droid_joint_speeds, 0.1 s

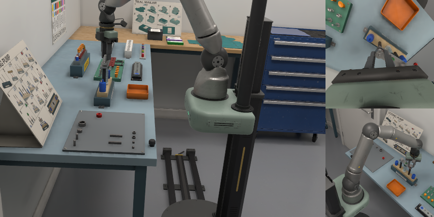R joints -7 23 -31 104 14 56 111, 506 -146 170, 0 0 -100, -64 77 0, 27. Torso joints 544. Base. Camera 348 1527 598, -7 -93 -37, -100 4 7

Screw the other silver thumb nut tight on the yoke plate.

[-0.01, 0.00, 0.01, -0.01, 0.01, 0.01, 0.00, 0.67, 0.000, 0.000, 0.000, 0.00]
